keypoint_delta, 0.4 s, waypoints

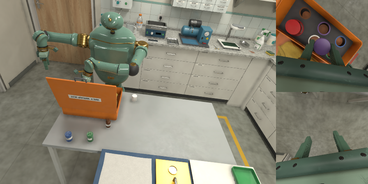R -592 696 1109, 0 100 -1, 28 -1 -96, 59. L -334 809 1030, -36 93 -12, -35 -1 94, 41. Base. Camera 941, 7 62 79, 99 -11 0

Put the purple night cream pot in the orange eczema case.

R501500500 L491503501503499493493499511
